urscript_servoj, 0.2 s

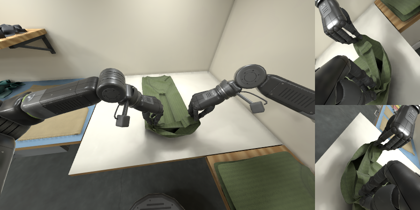R joints 99 63 -80 111 116 -68 -45, 436 -190 119, 9 2 -100, 0 100 2, 0, tips 14 36 125, 23 48 125, 5 50 126, -12 47 121, -28 49 110. L joints 97 35 -77 116 88 -63 1, 424 -4 119, 9 0 -100, -18 98 -2, 1, tips 16 -36 126, 24 -52 126, 4 -53 126, -13 -48 122, -28 -49 109. Torso joints 187. Base. Head -3 35. Camera 159 -6 473, 71 -4 -70, -5 -100 1
servoj([1.7299, 1.1022, -1.3949, 1.9442, 2.0259, -1.1900, -0.7928]) # right
rq_move(255) # right
set_thumb([0.014, 0.036, 0.125]) # right
set_index([0.023, 0.048, 0.125]) # right
set_middle([0.005, 0.050, 0.126]) # right
set_ring([-0.012, 0.047, 0.121]) # right
set_little([-0.028, 0.049, 0.110]) # right
servoj([1.6935, 0.6031, -1.3499, 2.0215, 1.5275, -1.1011, 0.0177]) # left
rq_move(252) # left
set_thumb([0.016, -0.036, 0.126]) # left
set_index([0.024, -0.052, 0.126]) # left
set_middle([0.004, -0.053, 0.126]) # left
set_ring([-0.013, -0.048, 0.122]) # left
set_little([-0.028, -0.049, 0.109]) # left
set_torso([0.187])
set_base([0.000, 0.000, 0.0000])
set_head([-0.0517, 0.6184])

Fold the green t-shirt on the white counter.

servoj([1.7403, 1.0589, -1.3827, 1.8791, 2.0097, -1.1977, -0.7969]) # right
set_thumb([0.017, 0.062, 0.116]) # right
set_index([0.020, 0.038, 0.121]) # right
set_middle([0.005, 0.042, 0.122]) # right
set_ring([-0.012, 0.047, 0.122]) # right
set_little([-0.028, 0.050, 0.110]) # right
servoj([1.7088, 0.5900, -1.3431, 1.9633, 1.5284, -1.1145, -0.0180]) # left
rq_move(255) # left
set_thumb([0.017, -0.062, 0.116]) # left
set_index([0.020, -0.038, 0.121]) # left
set_middle([0.005, -0.045, 0.122]) # left
set_little([-0.028, -0.050, 0.109]) # left
set_base([0.000, 0.000, -0.0005])
set_head([-0.0514, 0.6196])
